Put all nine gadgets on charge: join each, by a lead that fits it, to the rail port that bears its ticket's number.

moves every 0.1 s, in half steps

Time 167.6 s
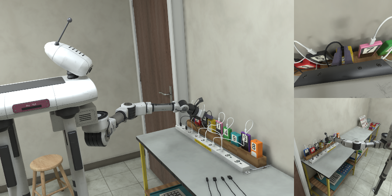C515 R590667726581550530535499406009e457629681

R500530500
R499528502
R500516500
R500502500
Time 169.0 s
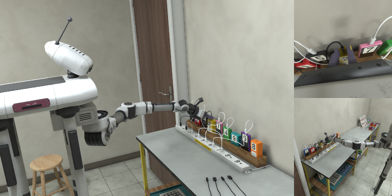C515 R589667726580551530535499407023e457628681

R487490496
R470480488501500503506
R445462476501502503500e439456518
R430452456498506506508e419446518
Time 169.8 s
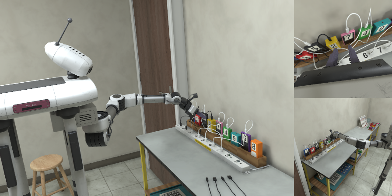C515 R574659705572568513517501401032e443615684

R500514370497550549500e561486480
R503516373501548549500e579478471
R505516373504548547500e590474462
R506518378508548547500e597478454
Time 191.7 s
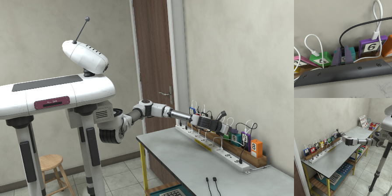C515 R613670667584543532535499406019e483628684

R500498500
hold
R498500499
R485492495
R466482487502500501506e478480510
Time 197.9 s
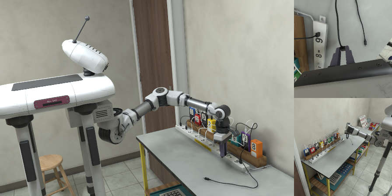C515 R581678610502600499439501421016e506606662

R536496533476446465500
R535496535481446462500
R533496536486448460500
R533498536490448459500
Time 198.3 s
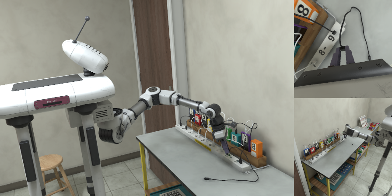C515 R588677617530595491472500404016e496606672

R533500536493446458500
R532504538497446457500e479512520
R529506539499446458500e490530518
R529514545503446459500
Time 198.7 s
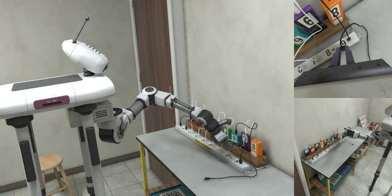C515 R594678625558581505509500400016e492608676

R526518548509448461500
R512534546507464471500
R500546544506480483500e499540510
R493544535e492526510
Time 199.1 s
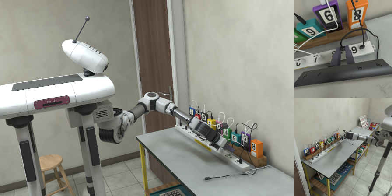C515 R597684634569568525534500406016e493616677

R493530521501496498500
R497516510
R499504504
hold
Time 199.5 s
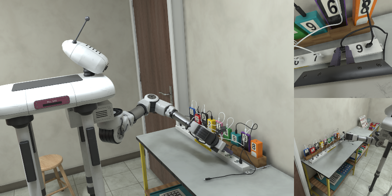C515 R596688637569567527536500407016e492619678

hold
hold
hold
R499504502
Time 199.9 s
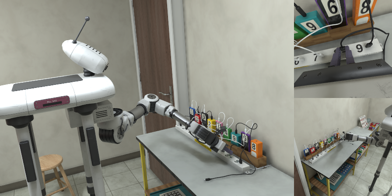C515 R596688637569567527536500407016e492619678

R499510502
R499512502
R500510500
R500510500
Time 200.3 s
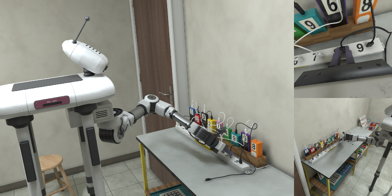C515 R596690637569567527536500407016e492620678

R500514500
R500518500
R500524500
R500532500e508516496
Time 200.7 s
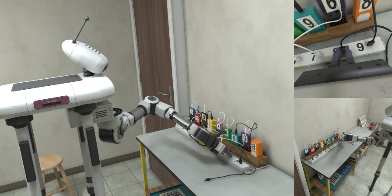C515 R596692637570566527536500407016e493622678

R500536500499500502500e508516496
R500530500
R500528500
R500514500
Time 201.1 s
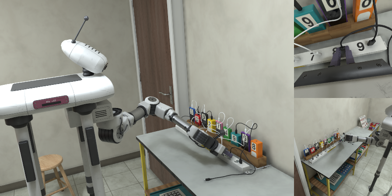C515 R596693637571564527536500407016e493623678

R500500500
R500498500
R500496500
hold
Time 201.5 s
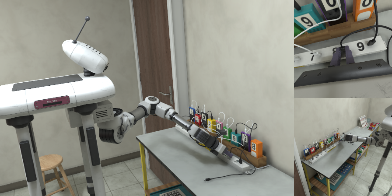C515 R596693637570567527536500407016e493622678

hold
R500496500500500500514
hold
hold
hold
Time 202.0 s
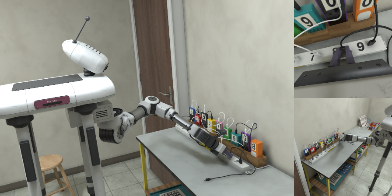C515 R596692637569567527536500407024e493622678

hold
hold
R492496498
R481484494e493482502
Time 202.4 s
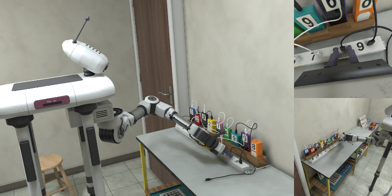C515 R595691637569567527536500407030e492622678

R461462485e480466508
R437440473e469448511
R417430456498506506500e460442512
R410434435496514513500e465436503
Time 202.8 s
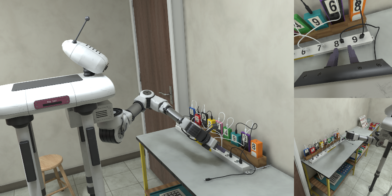C515 R582680630569568524534500406030e487613680

R415454418491520527500e478438495
R427478407488522542500e503454484
R442494412486522556497e526482477
R454498426485516567500e545498471
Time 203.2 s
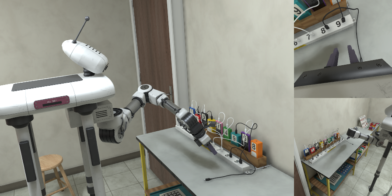C515 R568676613547588510520501402030e486604678

R465500440485512571497e555506465
R470500448485508571497e564514458
R472502455488506570500
R473500460488504570500
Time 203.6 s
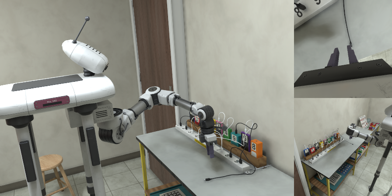C515 R562675604501600500515500401027e498606670

R474506462490502570500
R476512463490502570500e571546437
R476530465491502566500e567556436
R478554470493502561500e561568436
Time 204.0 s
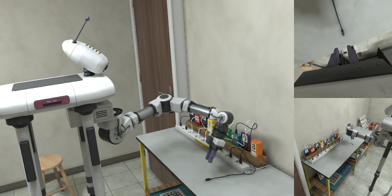C515 R557679597455589493514500401027e512616658

R482574477496502545500
R491584489499500523500
R496572499
R499550502
